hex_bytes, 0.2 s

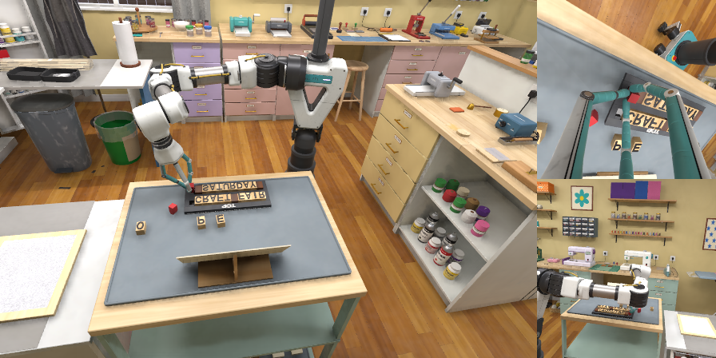R -243 674 768, 18 97 18, 98 -20 7, 9, tips 0 1 198, 13 6 199, -16 8 199. Base. Camera 721, 4 63 78, 100 -6 0

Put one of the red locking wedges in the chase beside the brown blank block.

8167F28487E16E67C2FFF800800800800800800800800800800800800
